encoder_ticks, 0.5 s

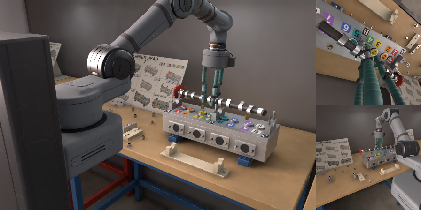R joints -9 23 49 67 -23 81 73, 648 -78 996, -7 2 -100, -94 34 7, 40. Torso joints 821. Base. Camera -318 -538 1359, 75 56 -34, 60 -80 0
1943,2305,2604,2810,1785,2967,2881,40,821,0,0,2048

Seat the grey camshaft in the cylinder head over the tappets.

1957,2304,2583,2810,1804,2991,2847,22,822,0,0,2048
